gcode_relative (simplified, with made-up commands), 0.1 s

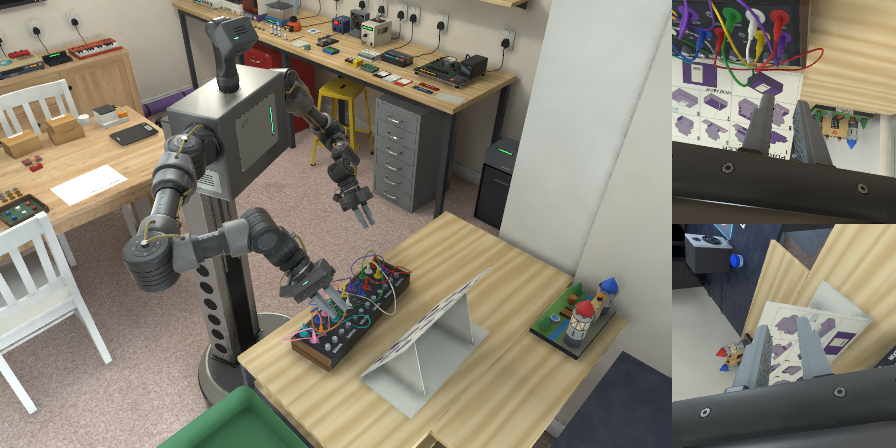R 573 -400 1185, 70 0 -71, -67 -34 -66, 25. L 434 159 1001, 64 -33 -70, 47 88 1, 20. Base. Camera 938 -1172 2115, -34 71 -62, 91 42 -2

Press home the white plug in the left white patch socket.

T2 G91 G1 X4.5 Y13.7 Z7.9 A-0.1 B0.0 C-2.9 S19.6
